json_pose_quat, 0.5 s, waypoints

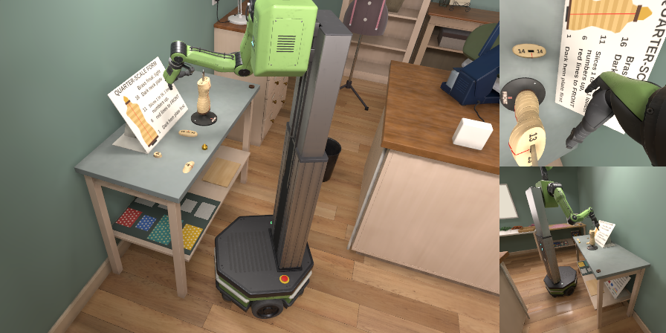R 397 -426 1004, -35 -71 -61, 79 12 -60, 72, tips 15 -13 123, 15 106 124, 7 43 74, -10 40 66. Base. Camera 318 1172 1811, -13 -76 -64, -99 12 6
{"arm": {"position": [0.397, -0.426, 1.004], "rotation": [0.055, 0.500, 0.746, -0.437], "gripper": 0.072, "thumb": [0.015, -0.013, 0.123], "index": [0.015, 0.106, 0.124], "middle": [0.007, 0.043, 0.074], "ring": [-0.010, 0.040, 0.066]}, "base": [0.000, 0.000, 0.000]}

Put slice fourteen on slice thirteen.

{"arm": {"position": [0.404, -0.405, 0.954], "rotation": [-0.025, 0.219, 0.851, -0.477], "index": [0.015, 0.105, 0.124]}}
